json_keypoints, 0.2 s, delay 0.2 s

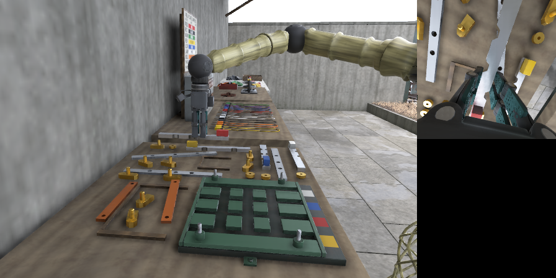R 796 -426 106, 1 0 -100, -24 -97 0, 26. Base. Camera 907 664 373, -13 -96 -26, -99 13 1
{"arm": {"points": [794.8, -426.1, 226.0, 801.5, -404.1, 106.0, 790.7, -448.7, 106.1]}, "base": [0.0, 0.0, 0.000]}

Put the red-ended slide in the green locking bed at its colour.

{"arm": {"points": [773.3, -321.6, 226.9, 778.0, -311.7, 107.0, 773.2, -331.1, 106.8]}, "base": [0.1, 0.0, 0.000]}
